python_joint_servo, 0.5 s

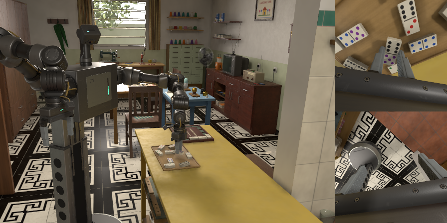R joints -2 128 -1 115 -69 33 122, 353 -541 344, 0 0 -100, 0 -100 0, 110. L joints 86 22 -106 88 -72 -3 153, 539 178 48, 0 0 -100, 7 100 0, 26. Torso joints 804. Base. Camera 1114 -1291 734, -39 88 -28, 91 41 2
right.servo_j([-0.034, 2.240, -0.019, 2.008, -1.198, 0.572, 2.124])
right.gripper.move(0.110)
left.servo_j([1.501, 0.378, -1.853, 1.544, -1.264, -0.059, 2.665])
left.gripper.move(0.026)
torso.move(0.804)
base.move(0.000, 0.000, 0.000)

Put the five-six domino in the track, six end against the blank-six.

right.servo_j([-0.031, 2.248, -0.017, 2.001, -1.202, 0.584, 2.117])
left.servo_j([1.629, 0.562, -1.960, 1.721, -1.209, -0.002, 1.951])
left.gripper.move(0.000)
torso.move(0.799)
